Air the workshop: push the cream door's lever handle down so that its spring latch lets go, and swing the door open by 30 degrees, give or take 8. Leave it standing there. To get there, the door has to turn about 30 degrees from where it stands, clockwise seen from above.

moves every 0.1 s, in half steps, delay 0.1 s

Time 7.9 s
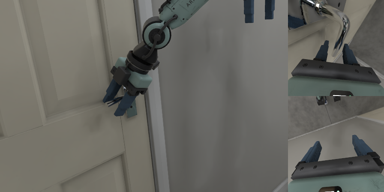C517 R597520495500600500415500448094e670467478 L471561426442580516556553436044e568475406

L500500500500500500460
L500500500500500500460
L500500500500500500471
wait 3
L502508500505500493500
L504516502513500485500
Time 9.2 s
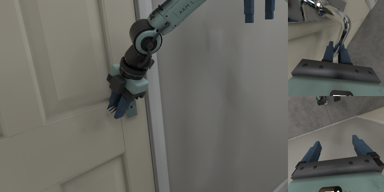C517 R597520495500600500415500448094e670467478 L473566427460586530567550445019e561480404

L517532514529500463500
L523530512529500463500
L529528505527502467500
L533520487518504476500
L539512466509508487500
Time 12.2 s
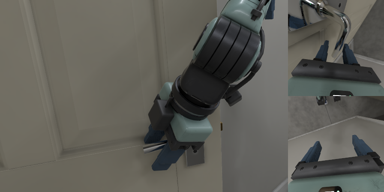C517 R597520495500600500415500448094e670467478 L497561359457580541519553417044e567479384

L502498498
L505490493
L513478489
L522458478
L531442471
L537432464
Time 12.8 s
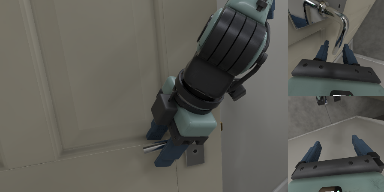C517 R597520495500600500415500448094e670467478 L500556356457580541519553417044e570477384

L537432466
L531444471
L522458480
L513478487
hold
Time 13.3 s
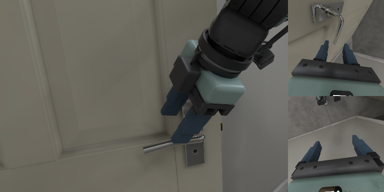C517 R597520495500600500415500448094e670467478 L507544350457580541519553417044e573474384

hold
hold
hold
hold
hold
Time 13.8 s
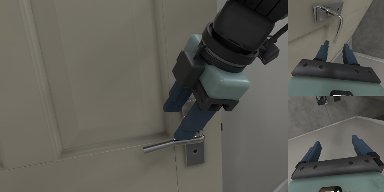C517 R597520495500600500415500448094e670467478 L507543350457580541519553417044e573474384

hold
hold
hold
hold
hold
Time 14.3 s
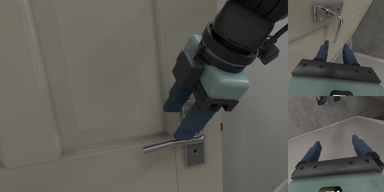C517 R597520495500600500415500448094e670467478 L507543350457580541519553417044e573474384

done
